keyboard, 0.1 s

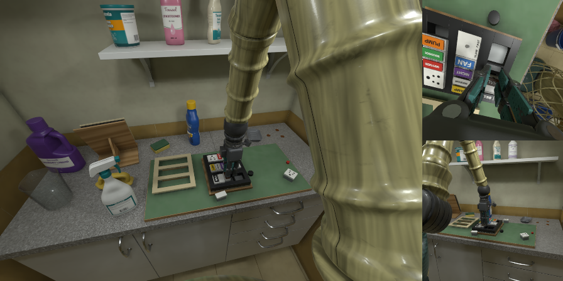R 82 550 500, -1 100 -1, 20 -1 -98, 20. Base. Head -15 38. Camera 657, 0 61 79, 100 0 0

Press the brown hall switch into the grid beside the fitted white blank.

> f6
